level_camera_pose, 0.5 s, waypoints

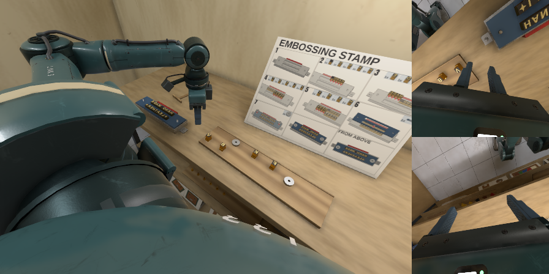R 438 186 -236, 0 100 0, -65 0 76, 110. L -27 376 447, -1 100 0, -6 0 100, 34. Base. Head 49 47. Camera 443, 0 73 68, 100 0 0
R610547191500600500435500576110 L493594362499600500494500600034 B500500500 E500500

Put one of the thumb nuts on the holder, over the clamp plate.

L525597344500600500436500576034
